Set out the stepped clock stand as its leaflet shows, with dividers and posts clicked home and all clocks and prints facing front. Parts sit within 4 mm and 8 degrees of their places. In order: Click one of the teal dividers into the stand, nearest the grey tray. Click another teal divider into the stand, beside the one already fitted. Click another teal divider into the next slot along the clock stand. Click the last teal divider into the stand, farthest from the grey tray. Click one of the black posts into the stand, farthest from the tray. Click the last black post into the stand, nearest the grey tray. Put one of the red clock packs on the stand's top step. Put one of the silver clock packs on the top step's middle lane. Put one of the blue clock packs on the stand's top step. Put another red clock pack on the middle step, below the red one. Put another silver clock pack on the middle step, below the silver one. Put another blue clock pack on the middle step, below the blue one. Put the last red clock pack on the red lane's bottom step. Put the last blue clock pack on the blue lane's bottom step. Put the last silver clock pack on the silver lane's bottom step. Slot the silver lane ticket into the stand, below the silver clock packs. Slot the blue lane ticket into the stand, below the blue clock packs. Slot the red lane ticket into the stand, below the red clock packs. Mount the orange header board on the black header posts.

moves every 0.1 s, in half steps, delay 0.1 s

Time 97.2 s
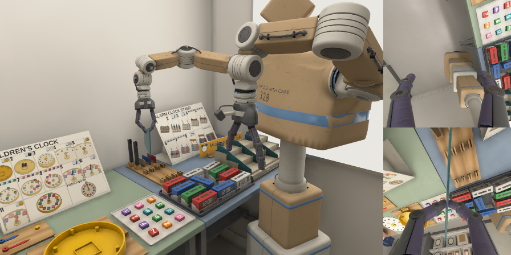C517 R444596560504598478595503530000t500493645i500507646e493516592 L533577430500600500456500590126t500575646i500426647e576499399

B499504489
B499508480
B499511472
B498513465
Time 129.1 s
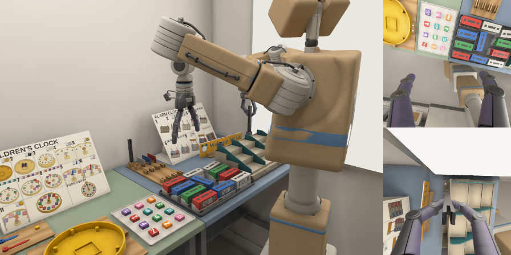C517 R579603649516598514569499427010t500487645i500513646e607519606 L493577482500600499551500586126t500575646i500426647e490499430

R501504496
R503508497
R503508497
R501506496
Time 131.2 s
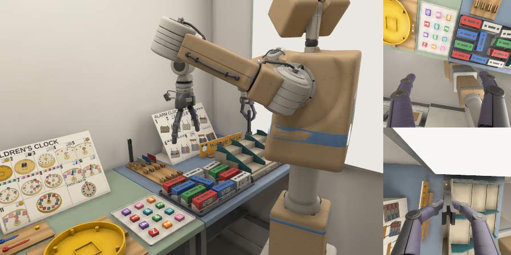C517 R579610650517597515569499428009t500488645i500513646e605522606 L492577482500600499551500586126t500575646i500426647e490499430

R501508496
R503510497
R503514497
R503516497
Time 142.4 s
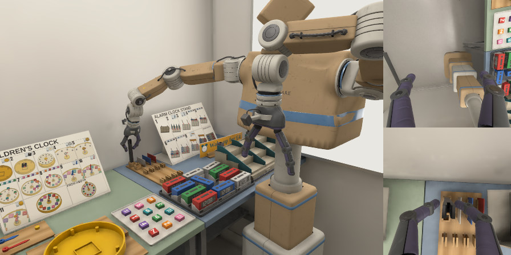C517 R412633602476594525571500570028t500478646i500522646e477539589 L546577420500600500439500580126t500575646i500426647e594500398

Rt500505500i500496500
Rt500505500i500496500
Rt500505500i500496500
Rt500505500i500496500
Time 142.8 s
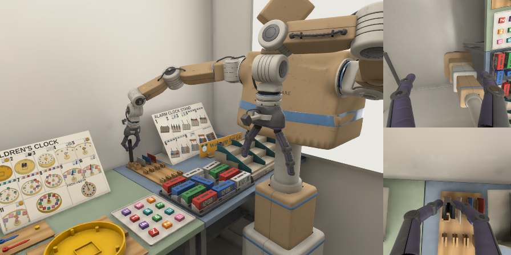C517 R412633602476594525571500570015t500485646i500517646e477539589 L546577420501600500439500580126t500575646i500426647e594500398

Rt500501500i500499500
Rt500508496i500487495
Rt500516492i500476489
Rt500521489i500469484
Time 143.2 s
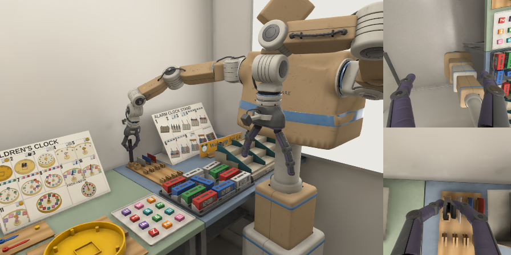C517 R412633602476594525571500570011t500488646i500515646e477539589 L546577420501600500439500580126t500575646i500426647e594500398

hold
Ri500470484
Rt500520490
hold
R506492499
R506482499
R504470499
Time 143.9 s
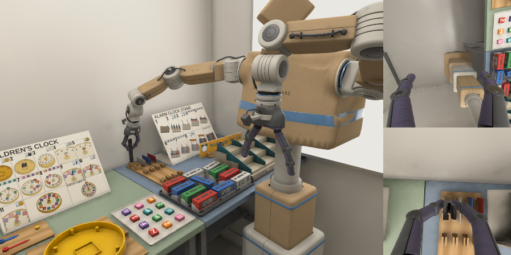C517 R412632602476594525571500570010t500488645i500514646e477539589 L546577420501600500439500580126t500575646i500426647e594500398

R504454499
R506438501
R506418499
R506404497
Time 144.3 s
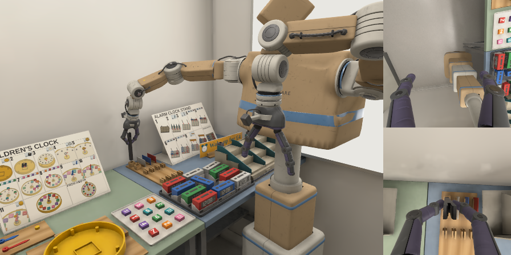C517 R412619601475594524571500571010t500488645i500514646e479531594 L546577420501600500439500580126t500575646i500426647e594500398

R513404478500504498500
R521420454500508498500
R529446427500512498500
R537474409502514498500
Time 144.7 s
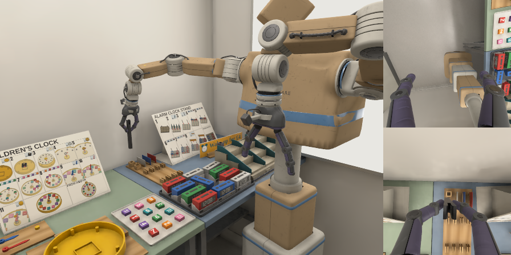C517 R415603592477594525574501567010t500488645i500514646e479524594 L546577420501600500439500580126t500575646i500426647e594500398

R540488401502514498500e482482448
R539492399500514498500e481478438
R539492399498516498500e481476430
R540492405500516498500e485478425
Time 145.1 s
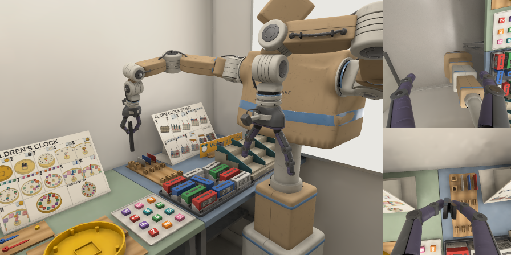C517 R423601571480594527581500559010t500488645i500514646e476519583 L546577420501600500439500580126t500575646i500426647e594499398

R540490403500514498500e489470417
R540492405500514498500e495468412
R536490416498512498500e498476421
R530492429498510498500
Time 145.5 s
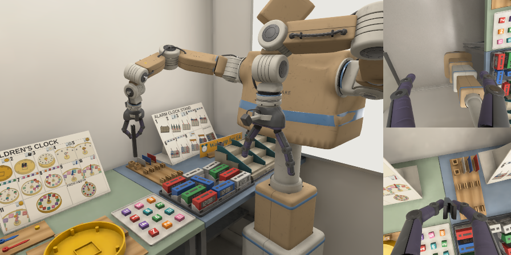C517 R430600553483594529586500551010t500488645i500514646e475514571 L546577420501600500439500580126t500575646i500426647e594499398

R522492448500508498500
R517494463500506498500e503494453
R511496480e503492469
hold
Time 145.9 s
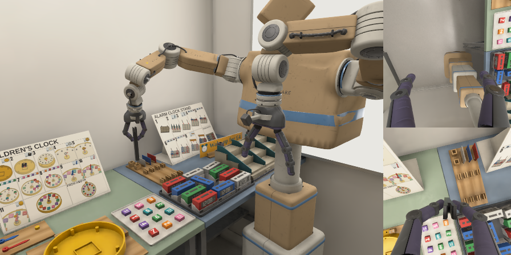C517 R433599543486594530589499546010t500488645i500514646e475512559 L546577420500600500439500580126t500575646i500426647e593499398

hold
hold
hold
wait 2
R504498501
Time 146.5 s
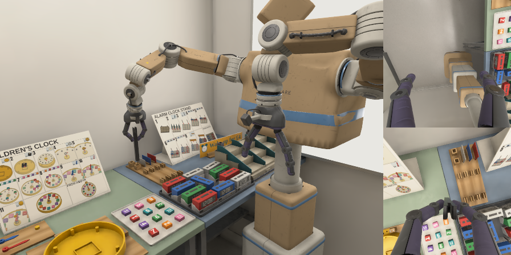C517 R433599543486595529589499546010t500488645i500514646e475511559 L546577420500600500439500580126t500575646i500426647e594499398

hold
hold
hold
B500501499
B501503493
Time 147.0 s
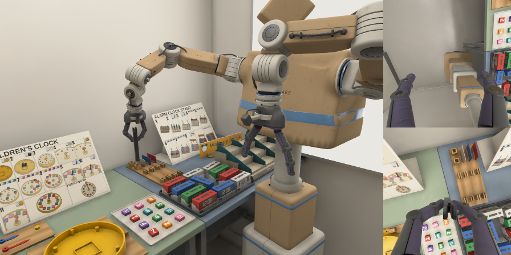C517 R433600543486595529589499546010t500488645i500514646e475512559 L546577420501600500439500580126t500575646i500426647e593499398

B503507484
B504511474
B505514466
B507517458
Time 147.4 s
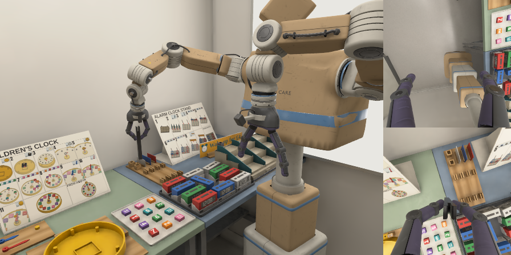C517 R437600548488595530591499541010t500488645i500514646e478512562 L542577419501600500444500583126t500575646i500426647e589499395

B508520450
B509523444
B510525438
B511527433
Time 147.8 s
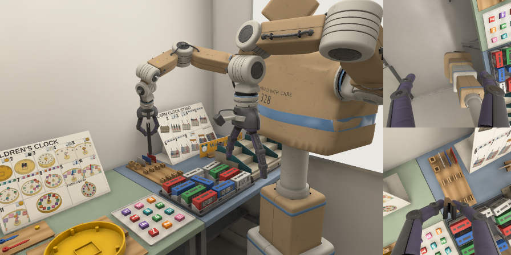C517 R447600563493595532596499526010t500488645i500514646e489512569 L530577419501600500458500591126t500575646i500426647e574499387

B512529428
B513531424
B514533420
B514533418
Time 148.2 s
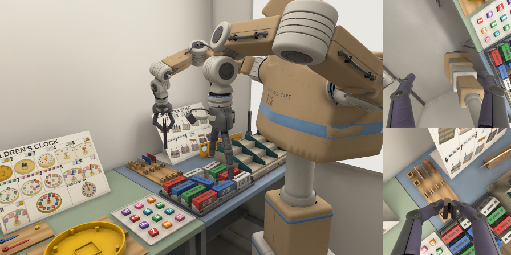C517 R465600580500595532600499504010t500488645i500514646e507512576 L514577421500600500479500598126t500575646i500426647e551499381

B514533418
B514533418
B514534418
B513532423
